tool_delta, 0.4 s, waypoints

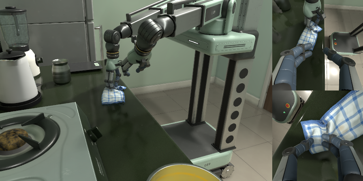R -110 444 1050, 0 100 0, -45 0 -89, 20, tips 0 -19 146, 12 18 146, -12 18 147. L -12 301 869, -23 74 63, 94 -1 35, 28, tips 0 23 145, 12 -22 146, -12 -22 146. Camera 462, 0 41 91, 100 0 0

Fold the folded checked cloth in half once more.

R511498502499501539501t500498500i500500500m500500501 L500500500500500500499t500500500i500500500m500500500
